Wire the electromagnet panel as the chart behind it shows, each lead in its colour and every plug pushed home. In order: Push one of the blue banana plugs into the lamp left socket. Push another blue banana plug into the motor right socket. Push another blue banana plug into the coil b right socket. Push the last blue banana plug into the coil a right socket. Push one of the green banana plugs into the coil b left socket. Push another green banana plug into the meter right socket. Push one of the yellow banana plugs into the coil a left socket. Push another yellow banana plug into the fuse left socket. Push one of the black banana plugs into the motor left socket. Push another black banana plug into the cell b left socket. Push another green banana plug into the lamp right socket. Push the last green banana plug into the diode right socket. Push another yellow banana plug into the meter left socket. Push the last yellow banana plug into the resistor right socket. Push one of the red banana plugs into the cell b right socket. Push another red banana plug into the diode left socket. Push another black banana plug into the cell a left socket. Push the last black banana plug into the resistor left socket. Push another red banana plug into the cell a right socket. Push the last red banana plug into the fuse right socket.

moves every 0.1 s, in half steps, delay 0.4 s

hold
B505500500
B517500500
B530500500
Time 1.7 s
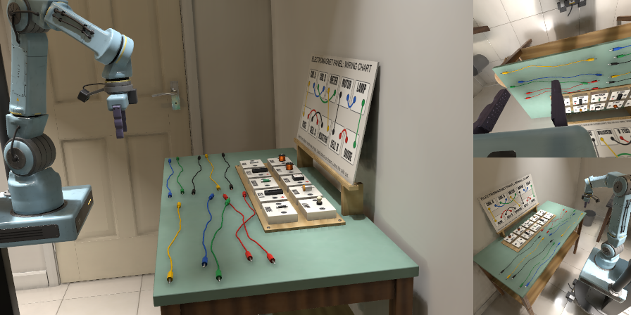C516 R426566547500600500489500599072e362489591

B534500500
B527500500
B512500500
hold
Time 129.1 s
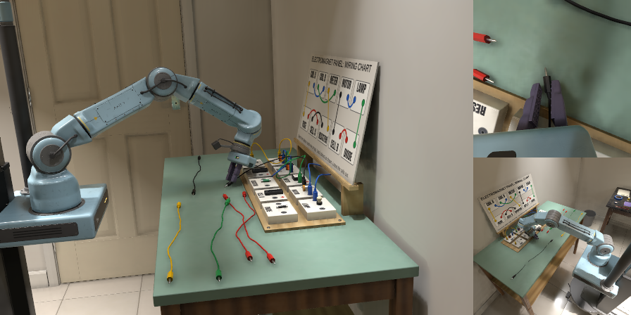C516 R489631638462587470438499578017e438547644

hold
hold
hold
hold
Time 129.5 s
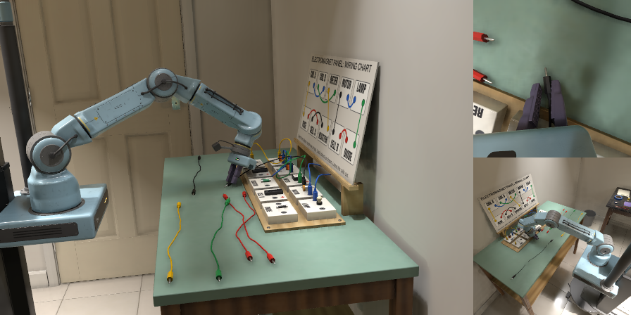C516 R489632638462587470438499578017e438548644

hold
hold
hold
R502488494503500497500e493488502
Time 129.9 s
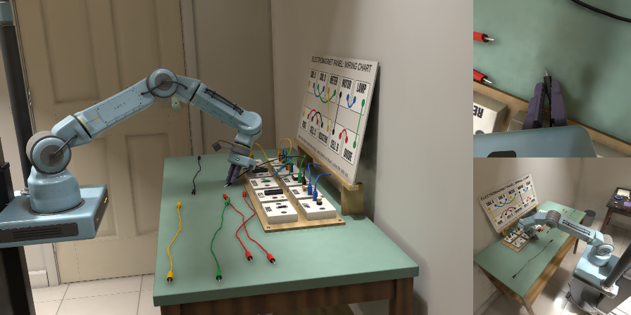C516 R489632638461587470438499578011e438548644

R507476488506500492500
R512470479510500485500
R518472468516500480500
R525468453520500475500
R531464443523500472500
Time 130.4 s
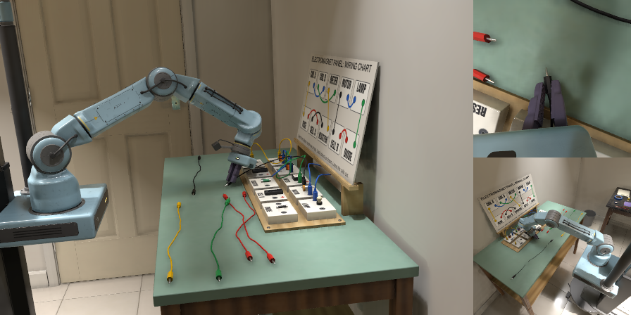C516 R490630637463588471437499578011e438547645

R534464435521500471500
R538466431521500471500
R541470430524500470500
R539472429524502470500
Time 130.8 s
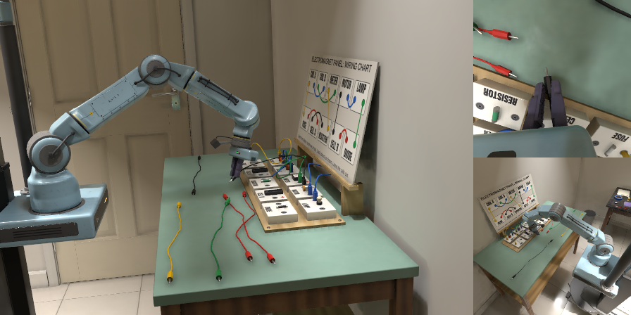C516 R494623629477596483437499578011e435537638

R537476432523502472500
R536480436523500472500
R534484442521500471500
R531486448522500469500
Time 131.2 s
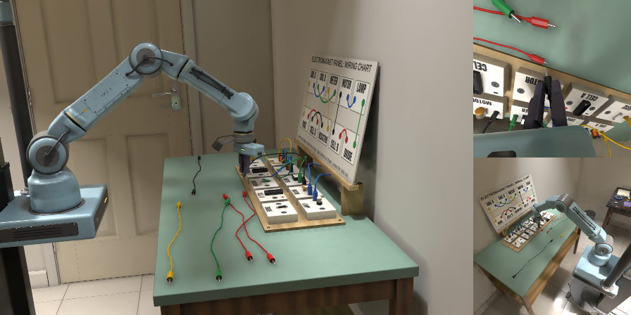C516 R503616614498600499437499578011e433526623

R528492459524500470500
R525496463524500473500e492500424
R520502472523500472500e492504424
R518504481523500472500e489506419
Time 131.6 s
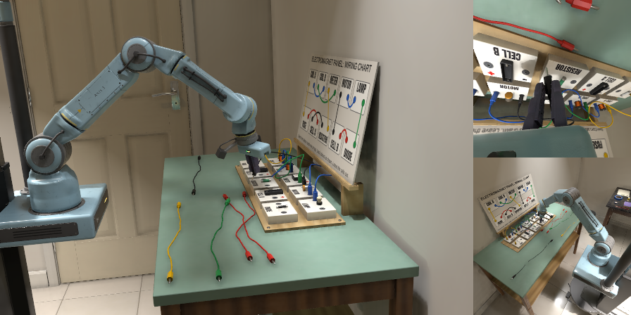C516 R510613601519597516437500578011e432522606

R513506487520500475500e490510420
R509508492518500478500e491514426
R507512498513500484500e497518443
R506516499508500491500e502518463
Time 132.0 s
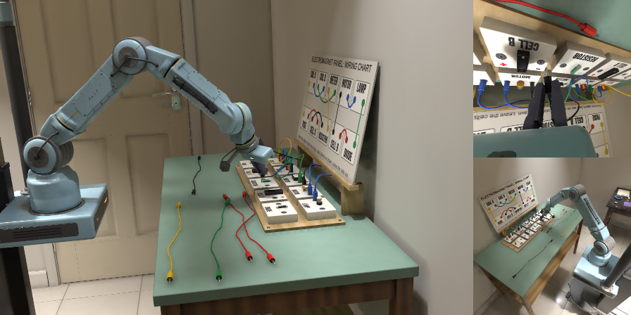C516 R515612594538587531437500577011e430521589

R506516502504500495500
R503512503
hold
hold
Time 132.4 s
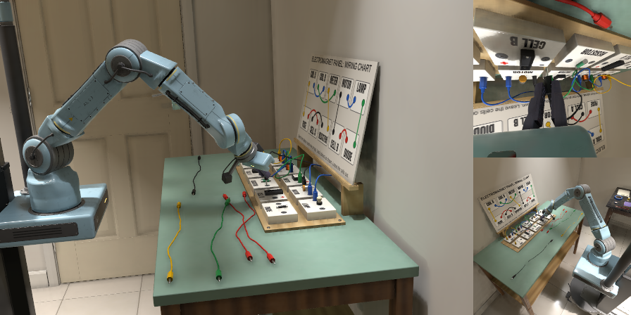C516 R518615592550577540437500577011e429524574

hold
hold
hold
R506500502
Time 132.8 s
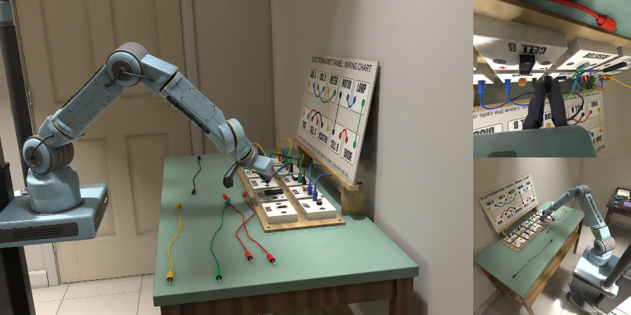C516 R518617593551576541437500577011e429526572

R511502506
R509506508
R506510505
R504512501
R503512500
R500510500
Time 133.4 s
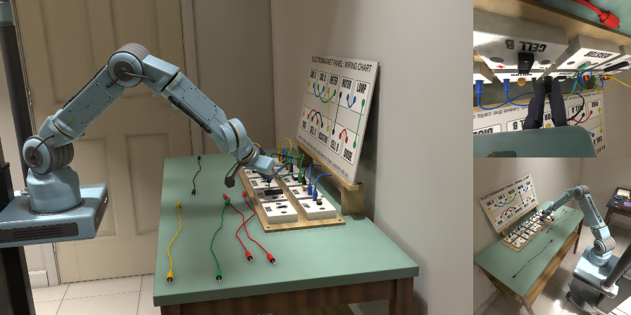C516 R519617594551576541437500577011e430526573

R500510500
R500510500
R500508500
R500508500
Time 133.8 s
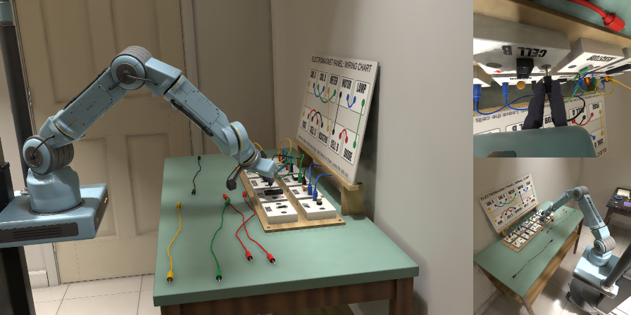C516 R520619594551576541437500577011e432528572

hold
hold
R500516500
R500526500
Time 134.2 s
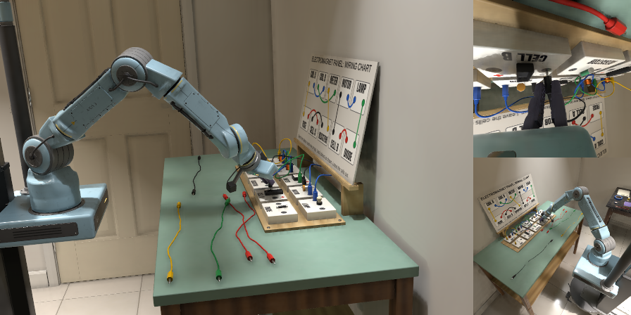C516 R520621594551576541437500577011e432529571

R500532500502502501500
R500534500
R502530501500500503500
hold
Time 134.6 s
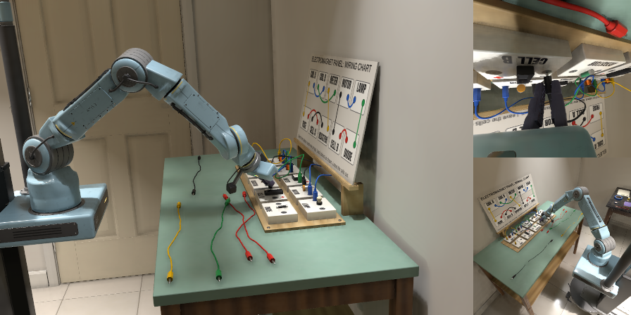C516 R520622594551575541437500577011e432530571

R500528500
R500526500
R500516500
R500506500
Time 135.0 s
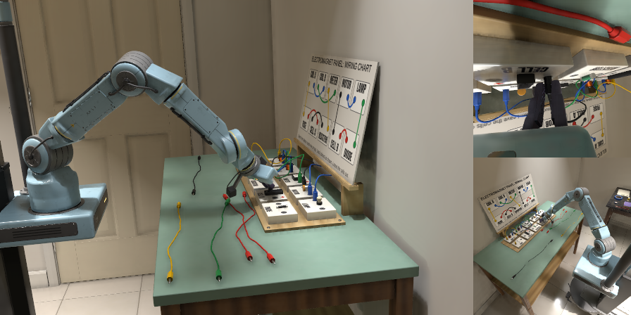C516 R520624594552574542437500578011e433532568

R500504500
R500502500
hold
hold
R500502500499500502510
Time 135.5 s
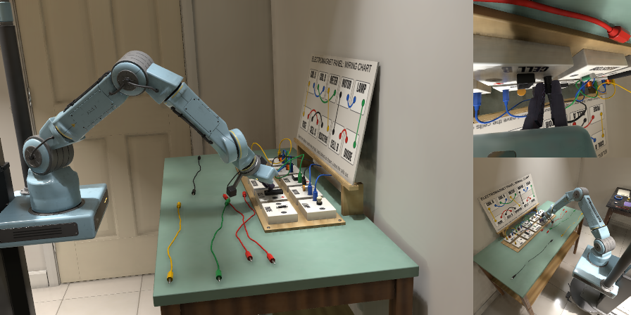C516 R520624594552575542437500578011e433532569

R500502500499500502505
R500502500500500500500
hold
hold
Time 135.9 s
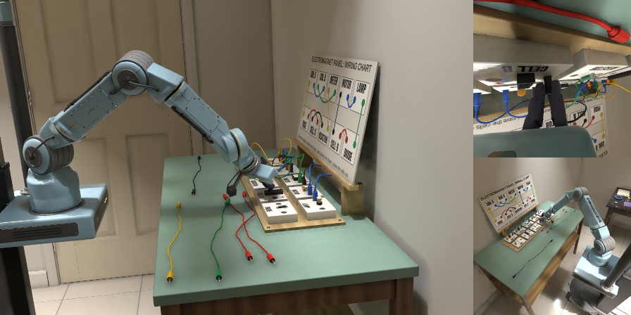C516 R520624594551575542437500578011e433531570

hold
R491488492499500502500
R480474486496500505500
R474466484491500511500
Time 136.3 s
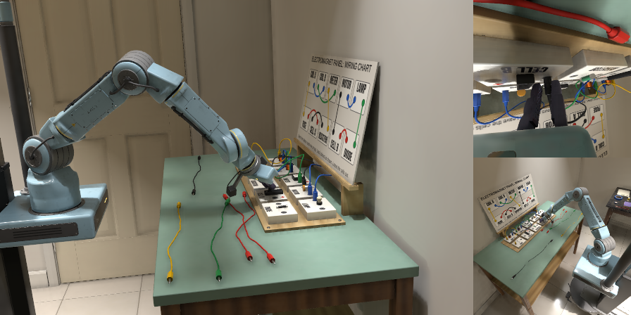C516 R520624594551575542437500578016e433531570

R474466484485498519500
R474462484480494525500
R472462480477492528504
R472464477476486527500
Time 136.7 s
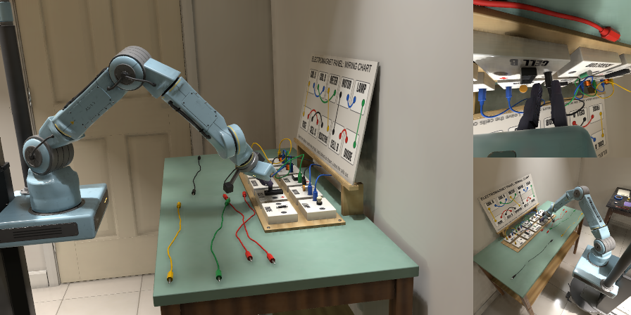C516 R517620592549577540437500578016e431528571

R476464476477482525500
R477468471477480522500
R477470468477478522500
R475470464475478521500
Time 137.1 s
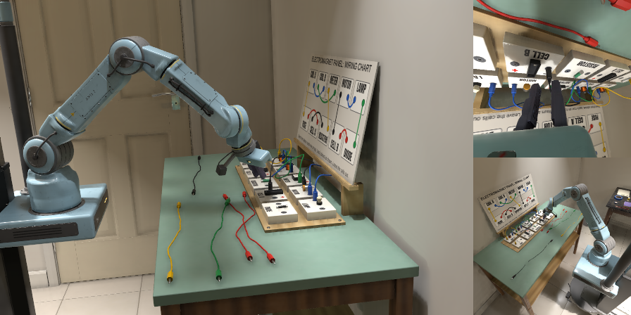C516 R511612588533590529434500575020e429521585

R479472460476478520500
R478476451475478518500
R476482444475478518500
R477486440473480517500
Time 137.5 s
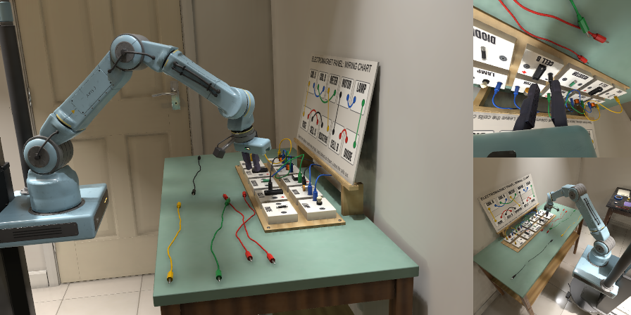C516 R506604581514598517423500564020e428519591

R476488431472480516500
R476494421472478516500
R475500416473478514500e507508501
R474508405472480513500
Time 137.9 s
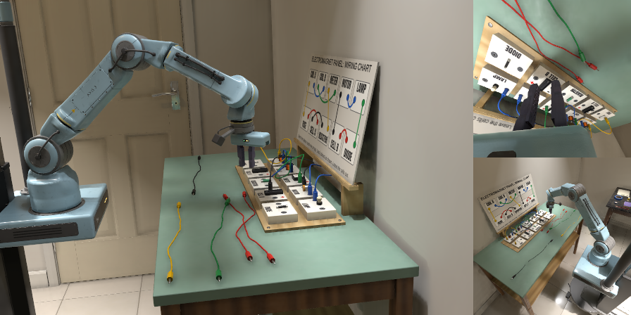C516 R501599571499600499414500552020e429519593

R474512402471480510500
R475518395470480509500
R475522395471480507500
R476526396474482507500
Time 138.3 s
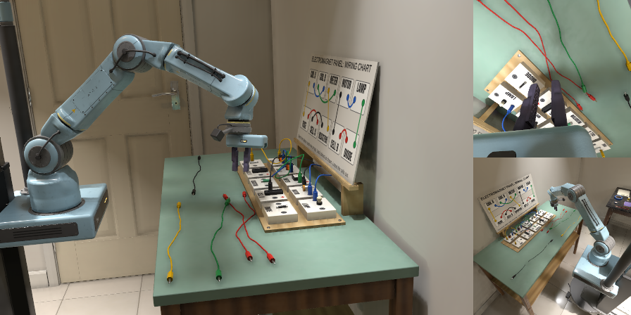C516 R496598553491597478407500538020e430520593

R476530396475482506500
R477534394473482504500
R478536400473482504500
R480540401473482501500
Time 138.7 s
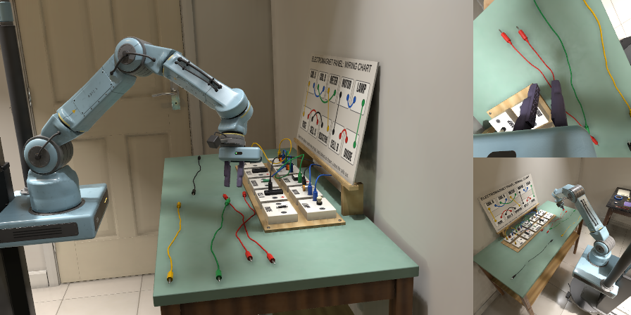C516 R491602531489589456403500524020e431522590

R478544400473482501500
R480544404472482500500
R482546408473482499500
R484546421476484498500
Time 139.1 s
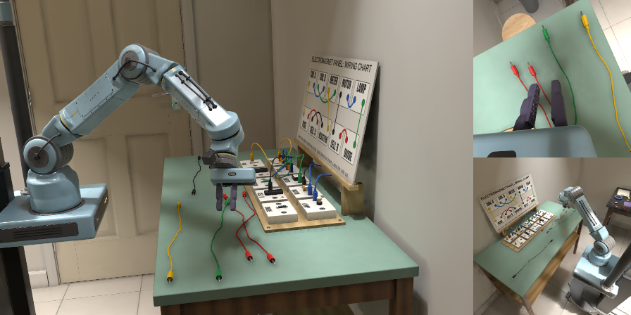C516 R486609508493578438401499511020e435527585

R484542433478486498500
R490536456486490499500
R493528471
R498520483
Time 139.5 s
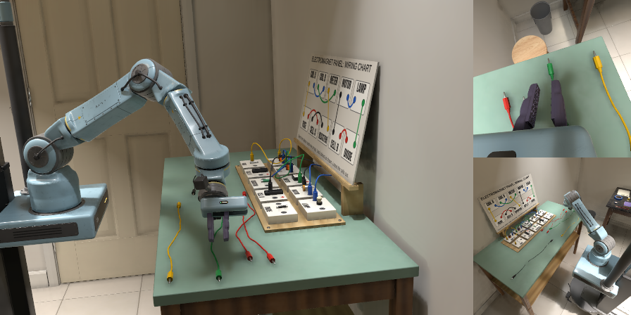C516 R482619487501565424400499498020e441538582

R499512492498500499500
hold
R502502501
hold
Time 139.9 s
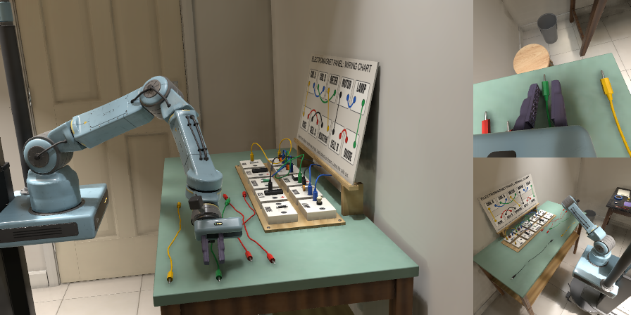C516 R480625478506558419400499492020e447550582

hold
hold
R507506503500502500497
R514514508
R512518507500502500500
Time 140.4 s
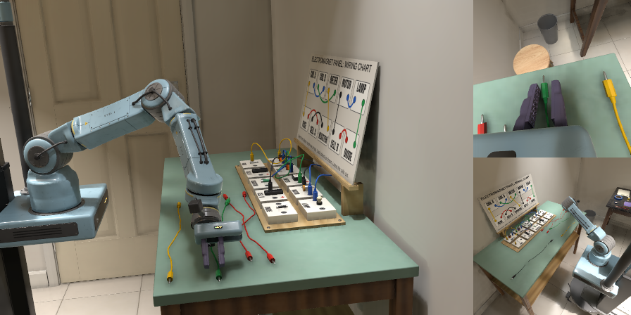C516 R480627478506558418400500492020e448553581

R506516502
R501514498
R503512500
R503512500
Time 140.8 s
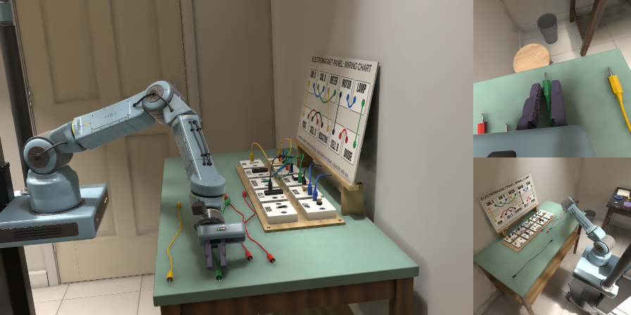C516 R482629479506558418400500493017e449554582

R502510501
R500506500
R500506500500500500491
R500506500501500498491
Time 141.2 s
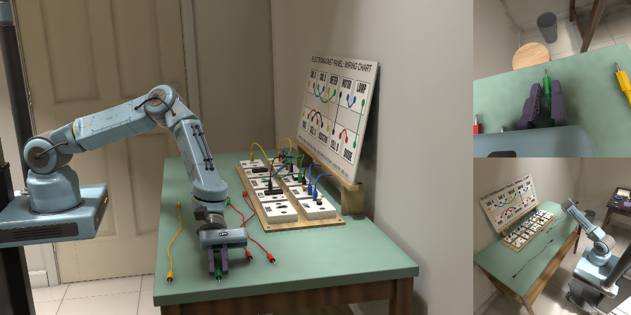C516 R483631479505558418400500493017e450557581

R500506500501500498485
hold
R500506500502500501500
hold
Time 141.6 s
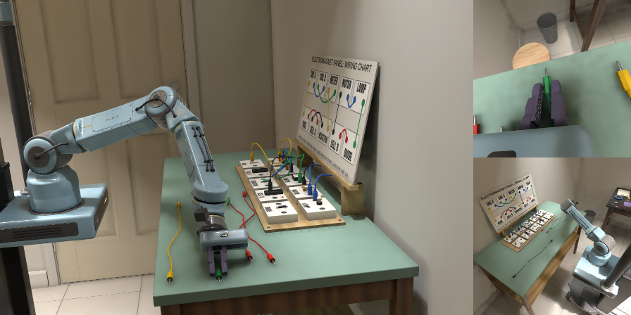C516 R483632479505557418400500493012e450558582

hold
hold
R505494507504504501500
R513484513510508500500
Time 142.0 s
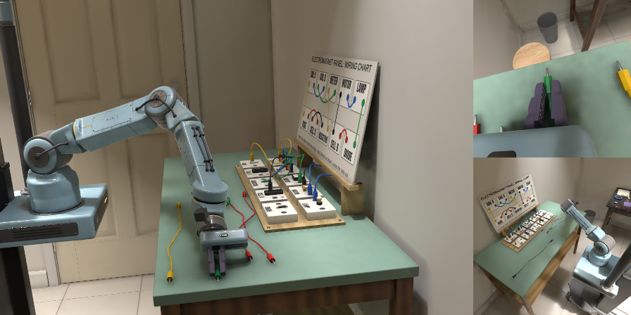C516 R483632479506557418400500493011e450558582

R518478519514514499500e477460471
R521478525518520499500e478468467
R529478534524524499500
R537476540527526499500
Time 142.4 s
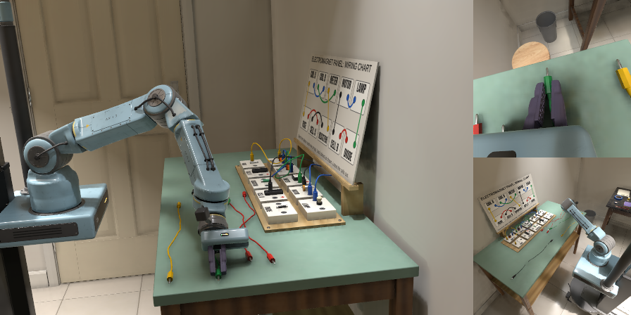C516 R483631480504559419400500495011e449557581

R542476547528526497500
R546478555528528494500
R541478561528528494500
R540480568528528491500
